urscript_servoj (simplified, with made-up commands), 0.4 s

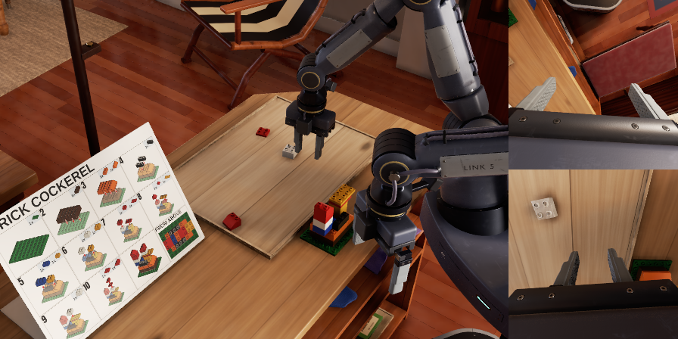R joints 22 16 -24 110 -11 42 -75, 312 -469 100, 0 1 -100, -61 79 1, 43. L joints -35 29 -6 87 -15 75 35, 444 41 268, 0 0 -100, 0 100 0, 110. Torso joints 512. Base. Camera 929 653 1084, -30 -71 -64, -92 38 1
right: servoj([0.3799, 0.2747, -0.4274, 1.9252, -0.1960, 0.7319, -1.3047])
right: rq_move(156)
left: servoj([-0.6087, 0.5092, -0.1001, 1.5115, -0.2630, 1.3091, 0.6092])
left: rq_move(0)
set_torso([0.512])
set_base([0.000, 0.000, 0.0000])

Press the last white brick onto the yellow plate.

right: servoj([0.6304, 0.4438, -0.3731, 1.6893, -0.0658, 0.7531, -1.6271])
set_base([0.000, 0.000, -0.0003])
